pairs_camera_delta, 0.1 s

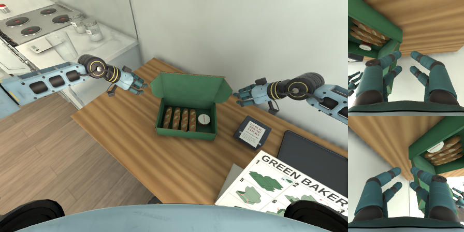R 288 -85 600, -38 0 93, -80 49 -33, 18, tips 18 -17 131, 19 17 131, -19 17 131, -19 -16 131. L -150 -137 636, 52 11 85, -60 -66 45, 17, tips 19 17 131, 19 -17 131, -19 -16 131, -19 16 131. Base. Head 0 56. Camera 643, 0 -56 -83

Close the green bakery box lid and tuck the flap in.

R: position x=-15 y=-9 z=+3 rotation rx=+0.4 ry=-0.9 rz=-1.2 grip=+1 thumb thumb_x=+0 thumb_y=+0 thumb_z=+0 index index_x=+0 index_y=+0 index_z=+0 middle middle_x=+0 middle_y=+0 middle_z=+0 ring ring_x=+0 ring_y=+0 ring_z=+0 | L: position x=+18 y=+3 z=-4 rotation rx=+0.0 ry=-1.1 rz=-0.8 thumb thumb_x=+0 thumb_y=+0 thumb_z=+0 index index_x=+0 index_y=+0 index_z=-1 middle middle_x=+0 middle_y=+0 middle_z=+0 ring ring_x=+0 ring_y=+0 ring_z=+0 | base forward=+0 left=+0 turn_left=+0.0
